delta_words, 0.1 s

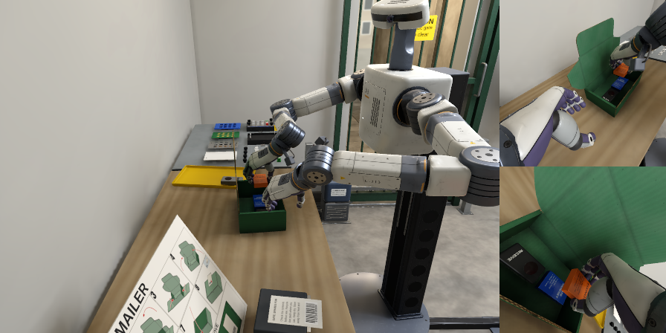R 17 566 1114, -2 94 34, -100 0 -7, 44, tips 15 14 124, 21 73 125, 4 74 125, -12 69 122, -27 71 109. L 90 496 835, 16 91 39, 92 1 -40, 54, tips 15 -12 124, 21 -82 126, 4 -82 126, -13 -82 121, -28 -84 109. Base. Camera 1528, -1 42 91, 100 3 0

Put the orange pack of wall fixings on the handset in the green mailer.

R left 1 down 9 near 1 close 15t500518497i500491499m500495499r500497499l500500500 L right 0 tipaway 0 open 1t500500500i500500500m500500500r500500500l500501500 B500500500
